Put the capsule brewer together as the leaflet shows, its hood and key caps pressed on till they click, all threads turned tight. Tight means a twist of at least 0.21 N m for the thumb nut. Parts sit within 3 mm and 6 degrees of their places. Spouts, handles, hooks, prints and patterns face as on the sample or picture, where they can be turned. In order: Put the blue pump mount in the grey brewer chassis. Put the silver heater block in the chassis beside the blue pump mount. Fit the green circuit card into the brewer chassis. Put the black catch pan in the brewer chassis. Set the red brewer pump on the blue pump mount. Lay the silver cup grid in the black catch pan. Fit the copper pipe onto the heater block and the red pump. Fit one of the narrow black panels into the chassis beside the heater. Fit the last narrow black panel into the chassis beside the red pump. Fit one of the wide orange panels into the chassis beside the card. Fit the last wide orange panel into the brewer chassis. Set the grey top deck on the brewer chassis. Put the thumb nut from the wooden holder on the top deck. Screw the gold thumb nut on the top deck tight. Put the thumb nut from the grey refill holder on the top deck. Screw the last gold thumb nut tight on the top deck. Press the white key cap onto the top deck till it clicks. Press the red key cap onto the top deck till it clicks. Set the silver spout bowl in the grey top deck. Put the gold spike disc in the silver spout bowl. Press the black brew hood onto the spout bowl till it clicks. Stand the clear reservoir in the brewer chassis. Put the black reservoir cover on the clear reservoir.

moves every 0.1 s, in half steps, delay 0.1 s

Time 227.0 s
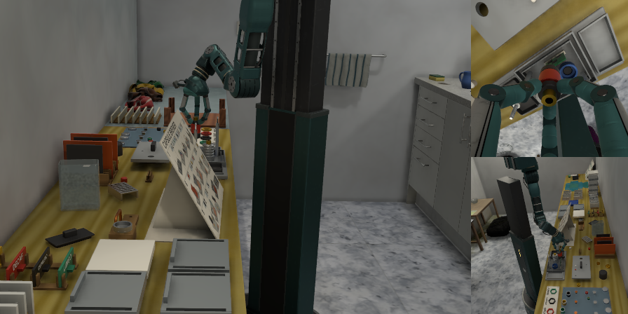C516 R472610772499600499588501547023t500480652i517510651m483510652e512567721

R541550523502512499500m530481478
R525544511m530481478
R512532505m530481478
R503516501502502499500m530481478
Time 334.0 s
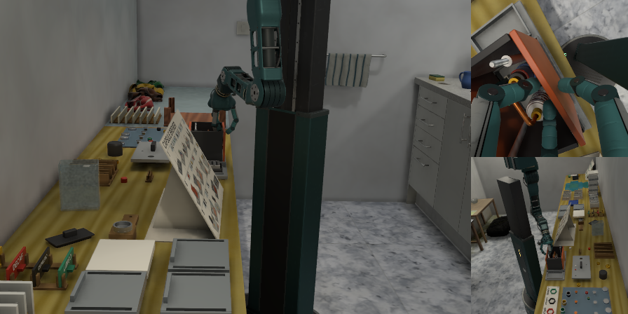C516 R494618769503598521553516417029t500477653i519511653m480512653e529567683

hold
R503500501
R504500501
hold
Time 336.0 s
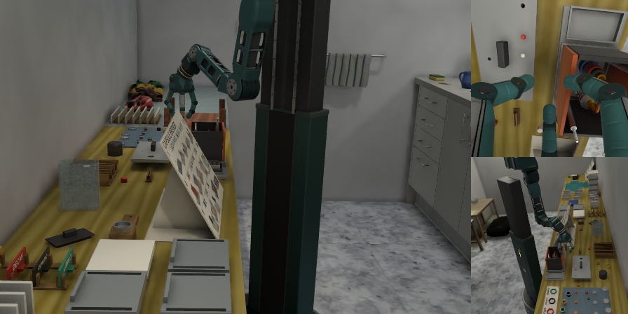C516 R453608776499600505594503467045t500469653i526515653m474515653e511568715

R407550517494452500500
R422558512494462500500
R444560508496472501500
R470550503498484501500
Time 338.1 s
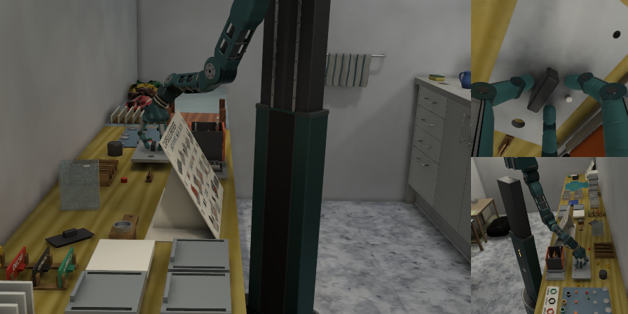C516 R432636779500600500600500503046t500468653i527516653m473516653e492559733

Rt500506500
Rt500506500i494497500m505497500
Rt500506500i494497500m505497500
Rt500501500i494497500m505497500
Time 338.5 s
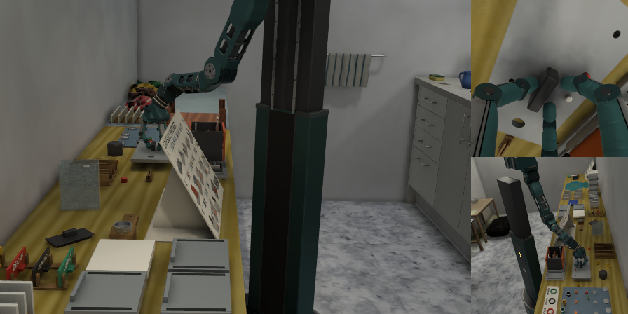C516 R432636779500600500600500503034t500475653i521512653m478513653e492559733

Ri494497500m505497500
Ri494497500m505497500
Ri494497499m505497499
Ri494496499m505497500
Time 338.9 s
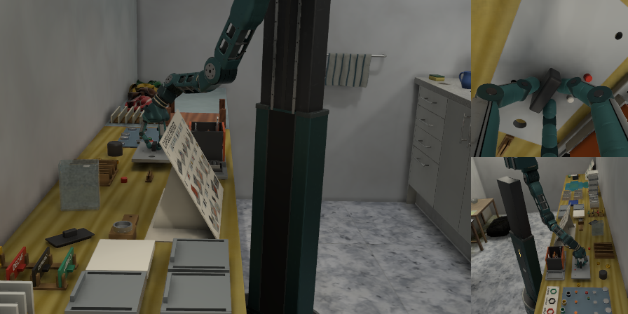C516 R432636779500600500600500503024t500476653i515509653m484509653e492559733

Ri494496499m505497500
Ri499499499
Rm505497499
Rm505497499
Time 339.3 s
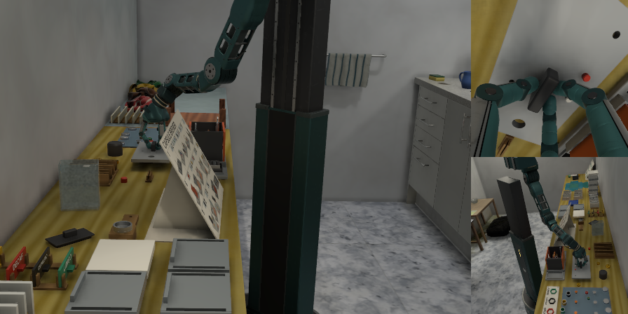C516 R432636779500600500600500503016t500475653i510506653m489506653e492559733

Rm505497500
hold
Rt500503499i499500500m502499499
Rt500513495i487493493m513492491
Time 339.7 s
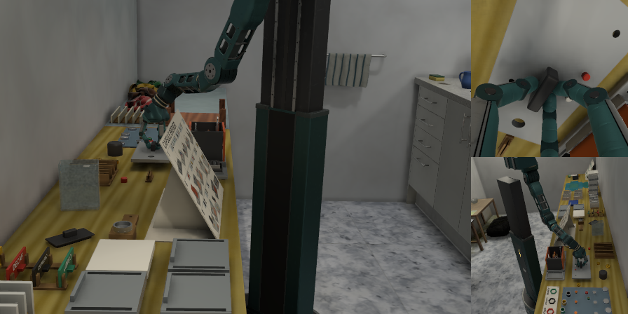C516 R432636779500600500600500503015t500475653i511506652m492505654e492559733

Rt500523489i476486483m524486480
Rt500528485i472484476m531482472
Rt500528485i475485479m529483474
hold
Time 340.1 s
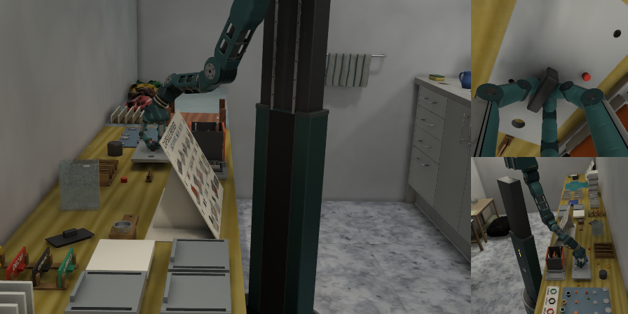C516 R432637779500600500600500503008t500477652i506503650m494503651e492559733

Ri475485478
Rm528483475
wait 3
R502478499
R504454499
R511432494
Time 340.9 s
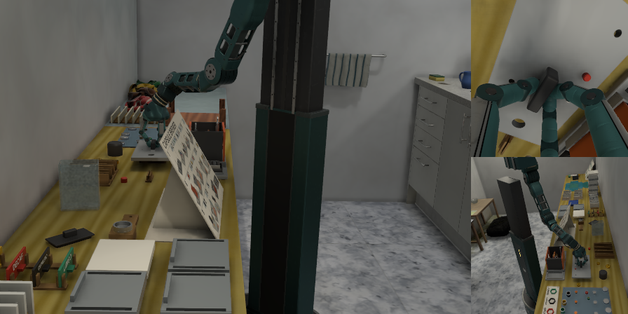C516 R432633779500600500600500504008t500477652i506503650m495503651e492559733

R519416488498498501500
R532406481497498499500
R541404476
R550410473497500499500
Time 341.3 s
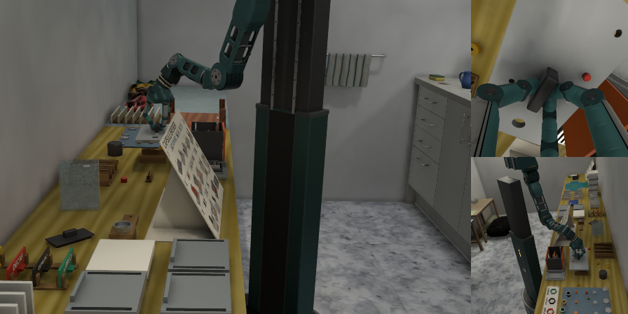C516 R437615776500600499600500504007t500477652i506503650m495503651e497562728

R560416470m527483476
R570428469
R582440468
R590454467
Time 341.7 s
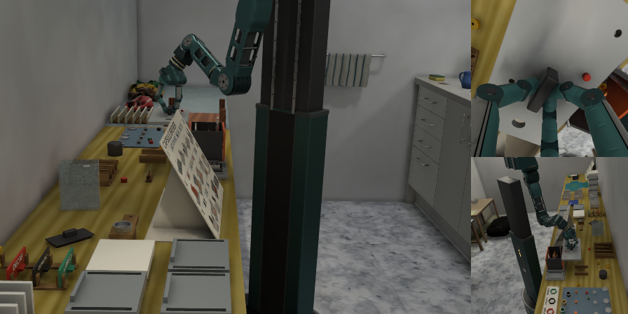C516 R451599770500600499600500504007t500477652i506503650m495503651e504566723

R597466467500500500500
R598480466502498499500
R595492468
R579506473
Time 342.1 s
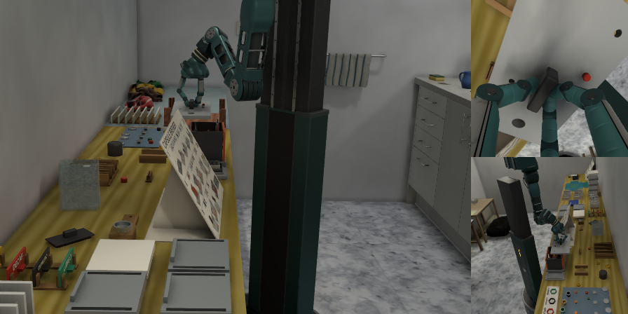C516 R471592763499600500600501505007t500477652i506503650m495503651e513569715

R563518480500500500500
R538524488
R517524495
R504516499t500528485m527483477
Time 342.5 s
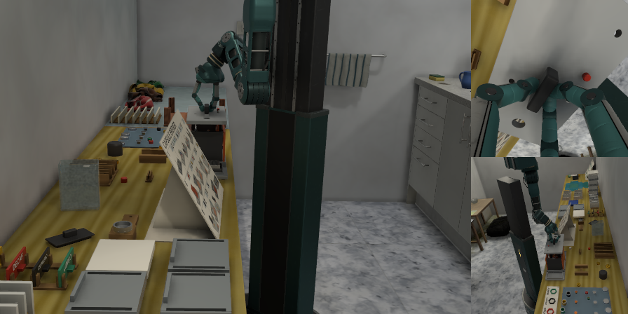C516 R483596759499600500600501505007t500477652i506503650m495503651e519570705

hold
hold
hold
R501506502m527483477
R501510502499500503500m527483477
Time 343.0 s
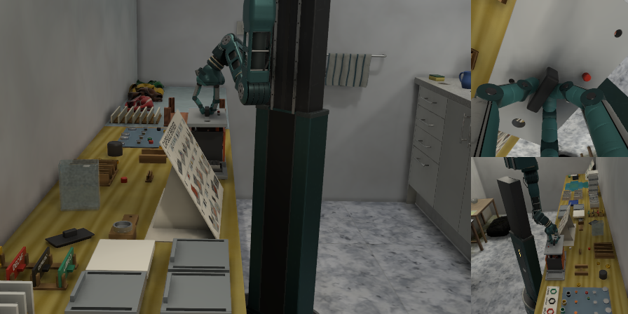C516 R483598759499600500600501505007t500477652i506503650m495503651e520570704

R502508499m527483477
Rm526483477
Rm526483477
Rm526483477
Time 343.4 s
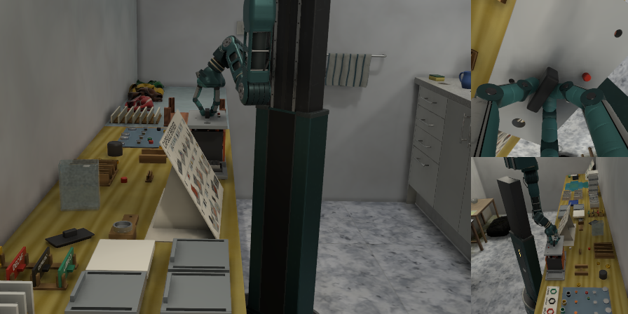C516 R483599759498600499600502505007t500477652i506503650m495503651e520570703

Rm526483477
R500502500498500501500m526483477
R500506500t500528484m526483477
R500510500m526483477
R500510500m526483477
R500506500m526483477
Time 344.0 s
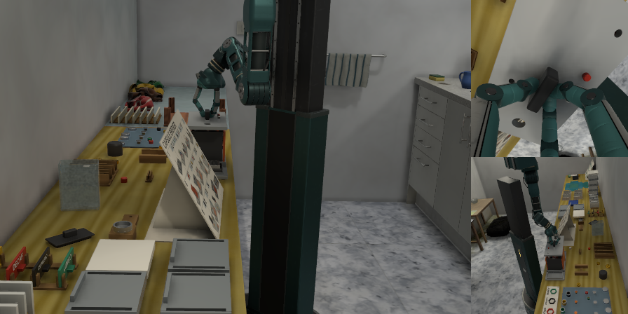C516 R483601759498600498600502505007t500477652i506503650m495503651e520570703

Rm526483477
Rm526483477
Rm526483477
R499500498m526483477
R499506498m526483477
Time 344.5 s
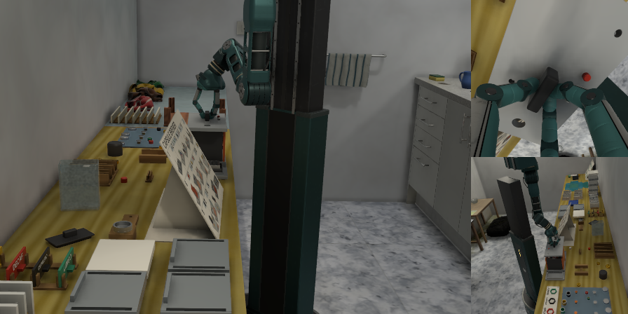C516 R483602759498600498600502505007t500477652i506503650m495503651e520570703

R500512500m526483477
R500516500m526483477
R500516500m526483477
R500516500m526483477
